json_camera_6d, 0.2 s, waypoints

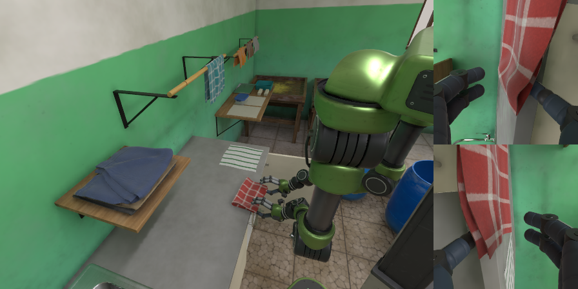R 264 234 1254, -97 0 26, -15 -83 -53, 44, tips 0 -32 145, 12 30 147, -12 30 147. L 197 319 1134, -89 -14 44, 13 84 52, 50, tips 0 34 146, 12 -33 146, -12 -33 146. Base. Camera 1838, -5 -83 -56
{"right": {"position": [0.264, 0.234, 1.254], "rotation": [-0.216, 0.551, -0.806, -0.145, -0.834, -0.532], "gripper": 0.044, "thumb": [0.000, -0.032, 0.145], "index": [0.012, 0.030, 0.147], "middle": [-0.012, 0.030, 0.147]}, "left": {"position": [0.197, 0.319, 1.134], "rotation": [0.445, -0.518, 0.731, 0.130, 0.845, 0.519], "gripper": 0.050, "thumb": [0.000, 0.034, 0.146], "index": [0.012, -0.033, 0.146], "middle": [-0.012, -0.033, 0.146]}, "base": [0.000, 0.000, 0.000]}

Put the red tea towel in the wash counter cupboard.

{"right": {"position": [0.264, 0.236, 1.256], "rotation": [-0.216, 0.551, -0.806, -0.145, -0.834, -0.532], "gripper": 0.032, "thumb": [0.000, -0.027, 0.145], "index": [0.012, 0.025, 0.147], "middle": [-0.012, 0.025, 0.147]}, "left": {"position": [0.198, 0.321, 1.136], "rotation": [0.445, -0.517, 0.731, 0.130, 0.845, 0.519], "gripper": 0.037, "thumb": [0.000, 0.029, 0.146], "index": [0.012, -0.028, 0.146], "middle": [-0.012, -0.028, 0.146]}, "base": [0.000, 0.000, 0.000]}
